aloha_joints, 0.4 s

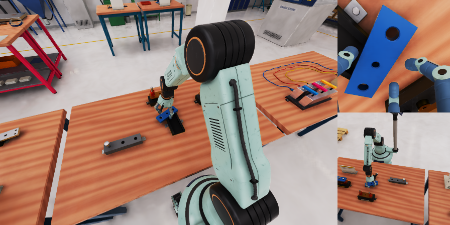R joints -3 31 106 6 28 -23, 527 38 46, 18 6 -98, 92 34 19, 68, tips 0 -68 147, 25 14 147, -26 15 147. Torso joints 312. Base. Head -20 52. Camera 40 184 658, 58 -21 -78, -35 -94 0
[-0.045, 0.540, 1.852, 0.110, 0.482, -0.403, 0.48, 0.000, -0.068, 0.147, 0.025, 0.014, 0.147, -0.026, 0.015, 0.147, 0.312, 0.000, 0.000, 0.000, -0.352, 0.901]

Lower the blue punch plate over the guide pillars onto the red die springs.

[-0.064, 0.609, 1.726, 0.016, 0.658, -0.304, 0.28, 0.000, -0.054, 0.147, 0.015, 0.008, 0.147, -0.016, 0.009, 0.147, 0.312, 0.000, 0.000, 0.000, -0.353, 0.900]
